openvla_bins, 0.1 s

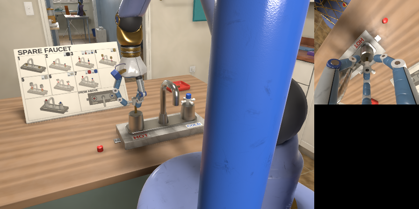R -76 -12 771, 1 91 42, -60 -33 73, 39, tips 0 -26 146, 24 14 146, -25 15 146. Base. Camera 1290, -1 -91 -41

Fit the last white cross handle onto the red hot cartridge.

128 130 129 128 128 128 43 128 128 128 128 128 128 128 128 128 128 128 128
